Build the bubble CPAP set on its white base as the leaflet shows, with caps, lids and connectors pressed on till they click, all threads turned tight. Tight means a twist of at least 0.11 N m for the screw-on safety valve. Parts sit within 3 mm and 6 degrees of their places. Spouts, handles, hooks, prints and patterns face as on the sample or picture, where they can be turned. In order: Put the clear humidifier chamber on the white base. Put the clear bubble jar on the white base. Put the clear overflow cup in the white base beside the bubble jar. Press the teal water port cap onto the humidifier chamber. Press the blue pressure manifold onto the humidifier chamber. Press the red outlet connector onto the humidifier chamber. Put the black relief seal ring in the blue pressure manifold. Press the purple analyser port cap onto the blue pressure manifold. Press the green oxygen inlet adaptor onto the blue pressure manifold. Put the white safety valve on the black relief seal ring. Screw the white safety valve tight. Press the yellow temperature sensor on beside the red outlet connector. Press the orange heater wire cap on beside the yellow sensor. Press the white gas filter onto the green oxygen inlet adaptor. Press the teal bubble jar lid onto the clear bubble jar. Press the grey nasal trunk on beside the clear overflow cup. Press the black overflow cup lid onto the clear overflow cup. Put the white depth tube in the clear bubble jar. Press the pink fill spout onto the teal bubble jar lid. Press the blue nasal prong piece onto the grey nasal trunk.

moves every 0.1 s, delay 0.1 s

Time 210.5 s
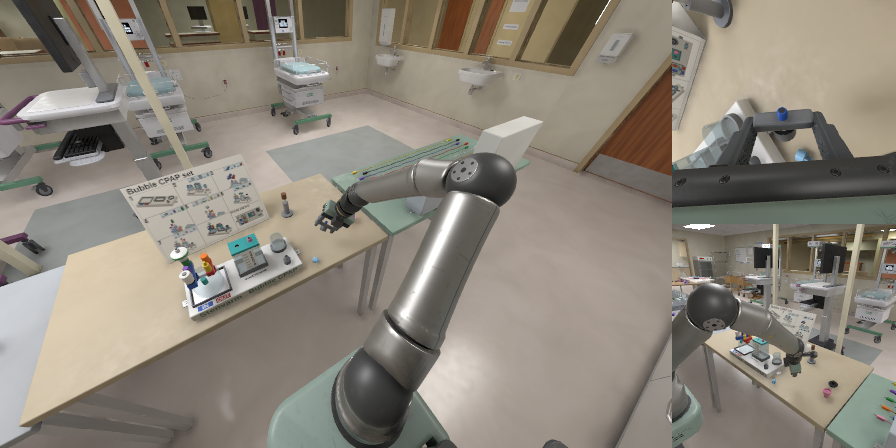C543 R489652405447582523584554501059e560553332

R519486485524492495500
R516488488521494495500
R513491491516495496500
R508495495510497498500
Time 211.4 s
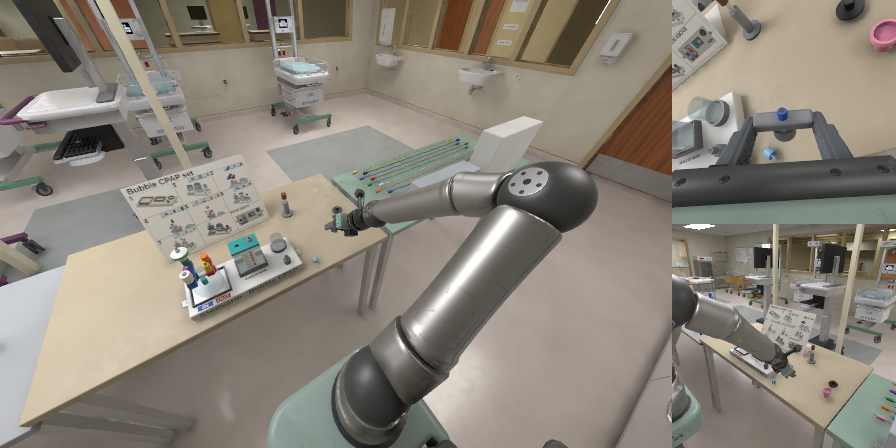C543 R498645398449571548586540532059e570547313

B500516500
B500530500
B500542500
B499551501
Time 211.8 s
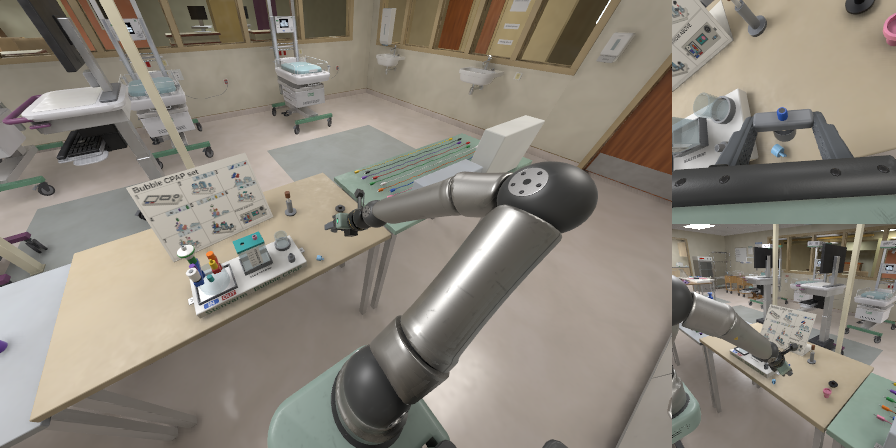C543 R498645398449571548586540532059e570547313

B499557501
B500559501
B500558500
B500552500
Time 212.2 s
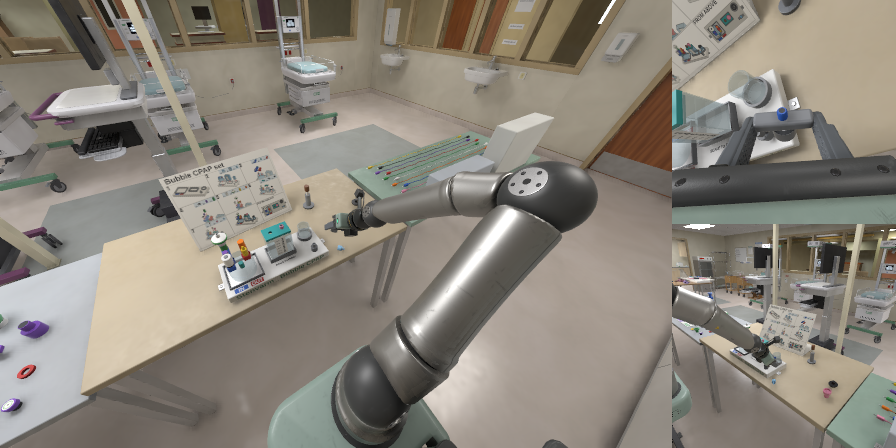C543 R498645398449571548586540532059e567547311

B499543500
B499531501
B500517501
hold
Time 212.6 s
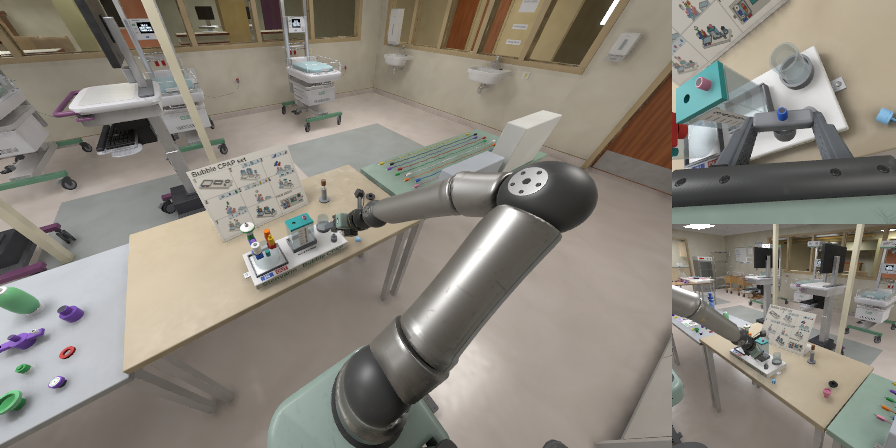C543 R498645398449571548586540532059e570546314

hold
hold
hold
hold
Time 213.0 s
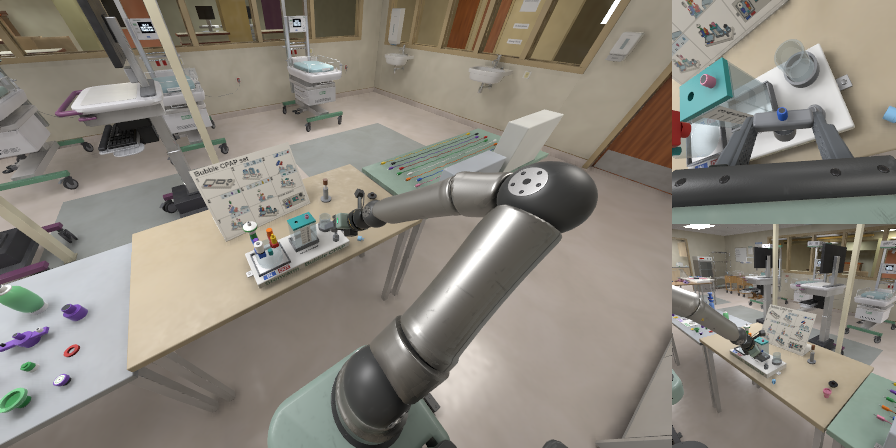C543 R498645398449572548586540532059e570547313

R500499503505499498500
R501499506511497496500
R501501508517496494500
R501505510520495493500
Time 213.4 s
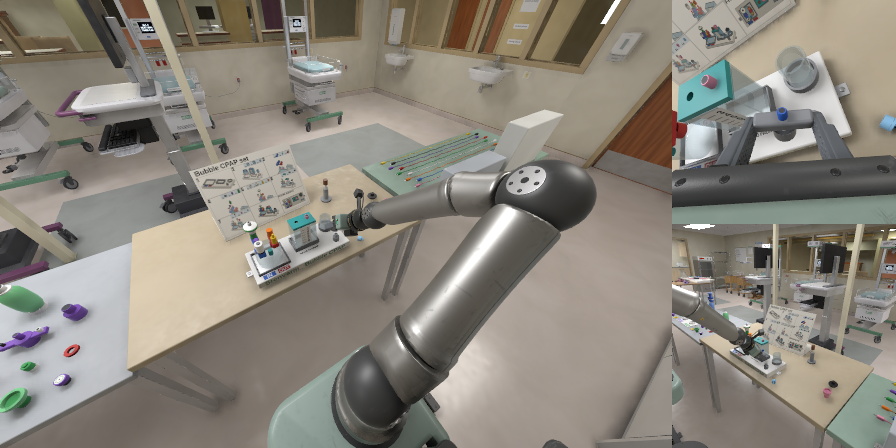C543 R498645399450569553586534537059e570546313

R501512511521495492500
R502519510520496492500
R501520508516497493500
R501517506512498494500
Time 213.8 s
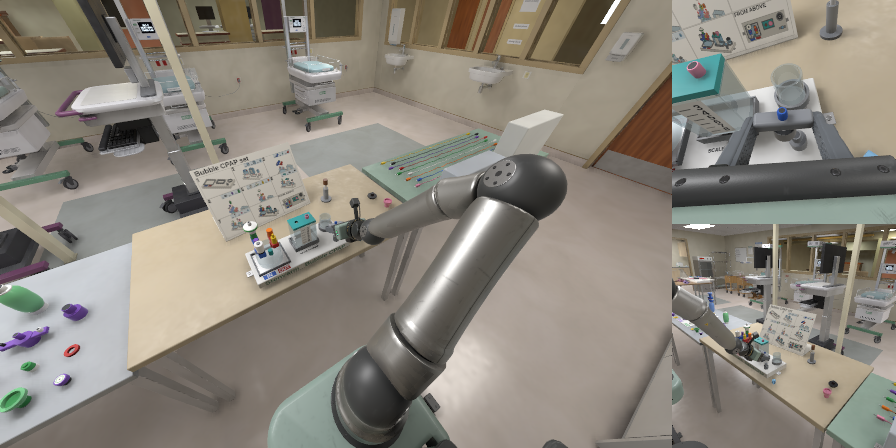C543 R499649403452557567586513550059e565548321

R501510503
R501504501502500499500
hold
R500500500
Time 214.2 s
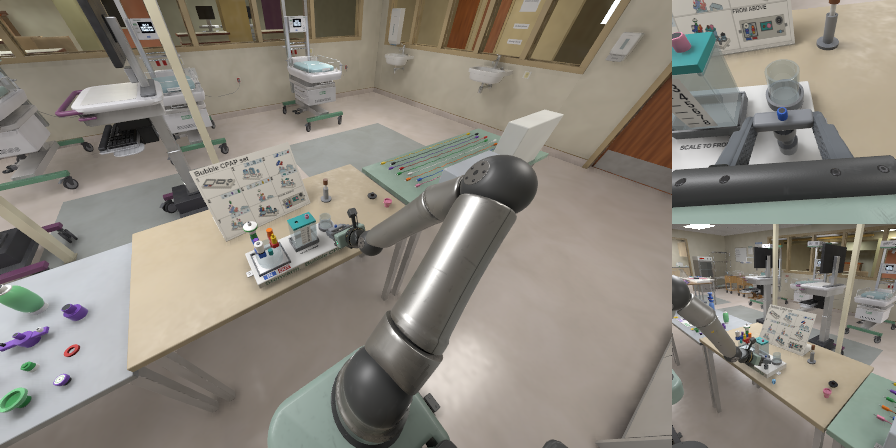C543 R499655405454550574585500553059e564551327

hold
R500501500499500500500
R500502501
R500503501
R500505500
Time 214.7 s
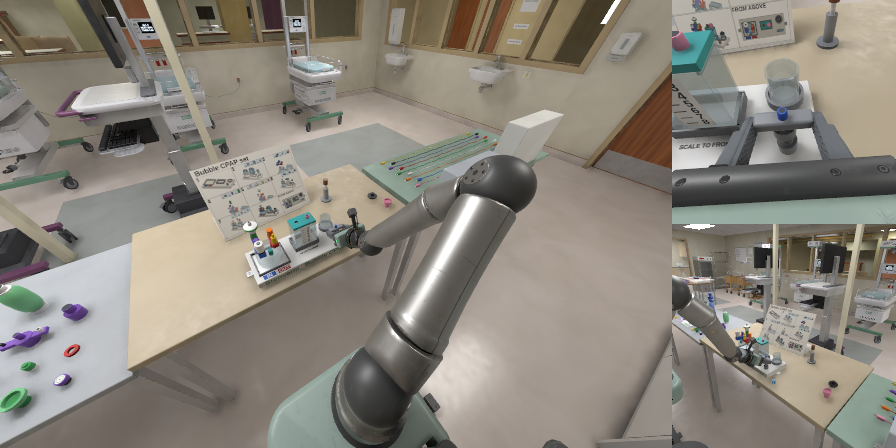C543 R499655405454550573585500553059e564551327

R500506500
R500506500
R500505500
R500506500
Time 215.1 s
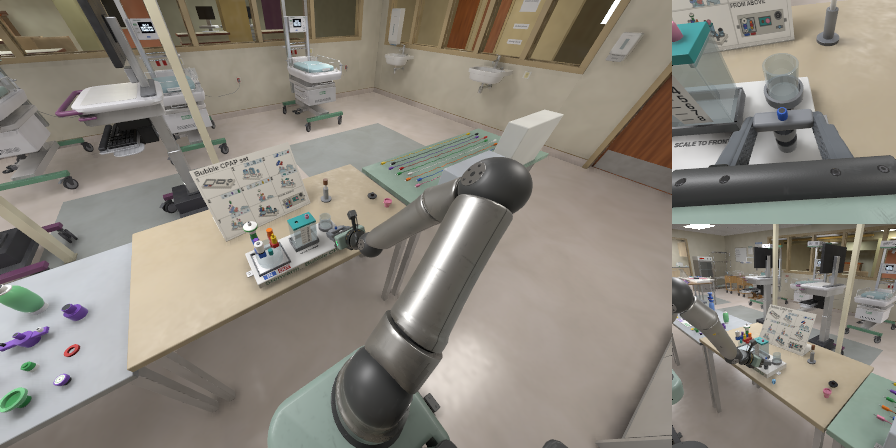C543 R499658406454550573585500553059e564553329

R500506500
R500506500
R500505500
R500506500
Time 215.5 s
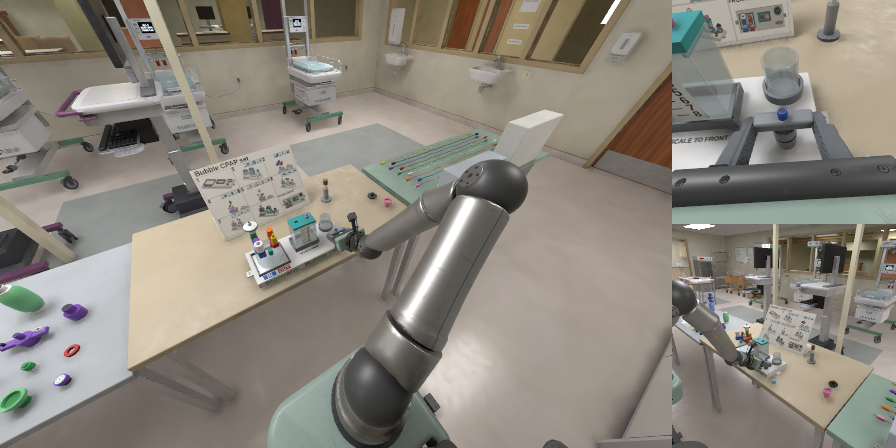C543 R499660406454550573585500553059e565555331

R500509500
R500511500
R500514500
R499516500
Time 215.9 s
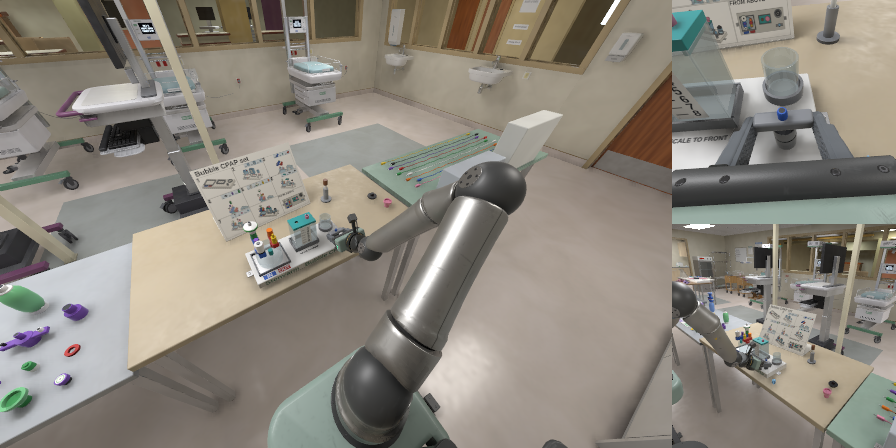C543 R499660406454548574585499553059e565556332

R500501501500500500500
hold
hold
hold
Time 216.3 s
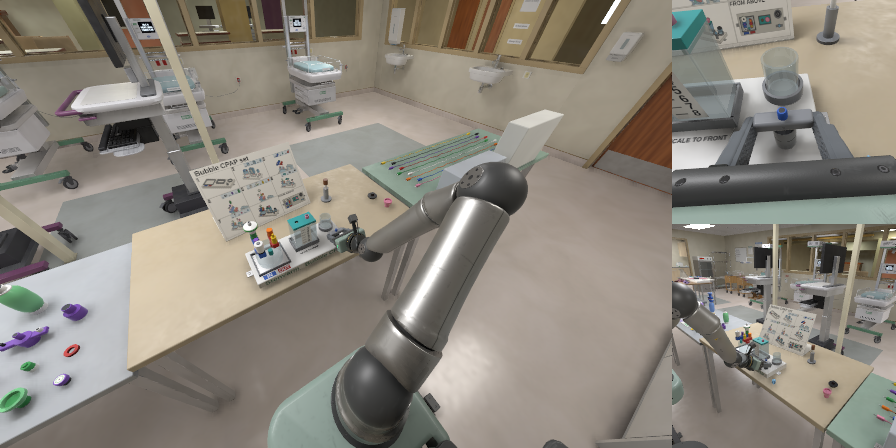C543 R499660406454548575585500553059e566556331

hold
R500501501
R500500500500500500500
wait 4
R500500500500500500510
hold
